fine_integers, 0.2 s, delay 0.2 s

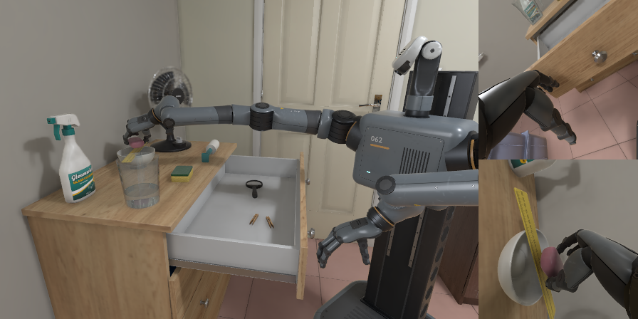R 644 -808 268, 1 -65 -76, 97 -17 16, 34, tips 17 10 123, 26 76 125, 6 45 64, -14 43 56. L 377 14 72, 3 -3 -100, -72 69 -4, 96, tips 17 13 122, 29 -106 123, 6 -107 125, -18 -107 121. Camera 978 342 564, -57 -75 -32, -80 61 0
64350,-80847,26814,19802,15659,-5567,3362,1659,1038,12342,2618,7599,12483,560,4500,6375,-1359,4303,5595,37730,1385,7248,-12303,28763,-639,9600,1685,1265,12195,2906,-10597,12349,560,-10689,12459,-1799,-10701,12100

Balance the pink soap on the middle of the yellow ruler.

64461,-80655,25533,19805,15657,-5557,1823,1884,2818,12149,2520,5916,12066,560,4508,6376,-1348,4307,5586,37703,1376,7253,-12293,28760,-641,9600,1684,1262,12196,2906,-10596,12350,560,-10687,12460,-1800,-10704,12098
